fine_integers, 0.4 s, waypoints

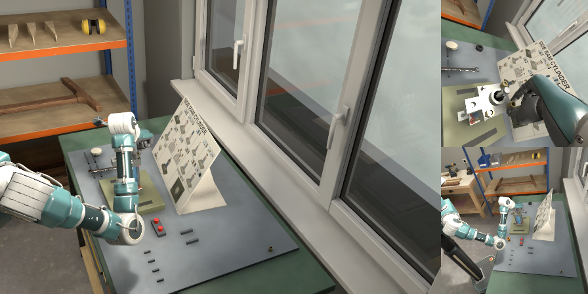R 565 -150 1006, 4 0 -100, 100 9 4, 3, tips 16 35 125, 16 61 126, 7 45 70, -10 41 62, -22 41 56. Base. Camera -525 -883 1920, 77 30 -56, 40 -92 6
56501,-14964,100564,21004,22944,504,261,1575,3517,12464,1568,6051,12557,691,4506,6984,-1017,4145,6153,-2199,4127,5557,0,0,0

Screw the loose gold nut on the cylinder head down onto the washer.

56495,-14956,100616,21049,22987,405,377,543,3533,12456,2517,6071,12542,690,4498,6897,-1027,4140,6085,-2126,4134,5474,-9,-15,1
